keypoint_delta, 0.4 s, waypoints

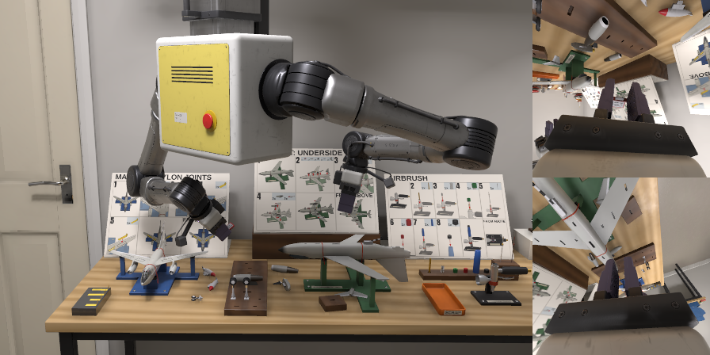R 218 380 1379, -20 98 -8, -22 -13 -97, 13. L -126 462 1415, 46 74 49, -57 -18 80, 23. Base. Camera 643, 0 21 98, 100 0 0

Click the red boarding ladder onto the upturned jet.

R427486554514503506495502514 L597526520556411526534402567
